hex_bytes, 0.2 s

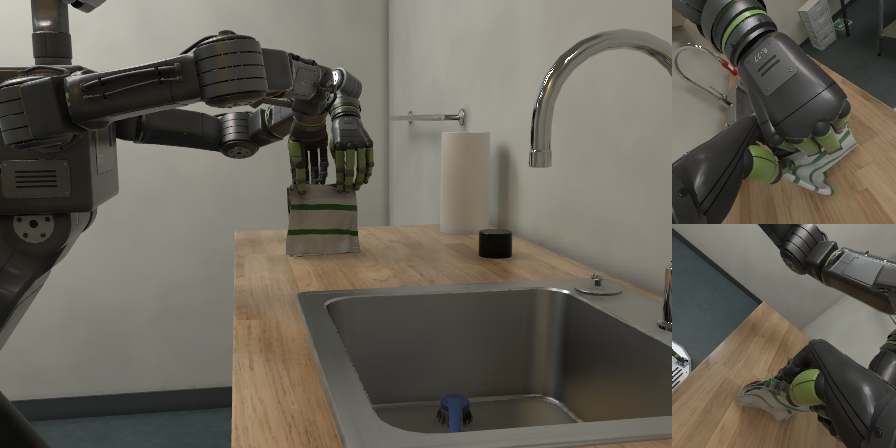R -71 130 1345, 0 100 0, -15 0 99, 0, tips 14 38 125, 21 51 126, 4 51 126, -13 48 122, -28 48 109. L 13 130 1360, -1 100 0, -14 0 99, 0, tips 16 -38 125, 22 -52 126, 6 -51 126, -12 -47 121, -28 -49 109. Camera 1174, 0 15 99, 100 1 0

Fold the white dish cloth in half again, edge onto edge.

7FB923925800800800FF280080080080080080080080080080080080080080080080292A924800800800FFF800800800800800800800800800800800800800800800
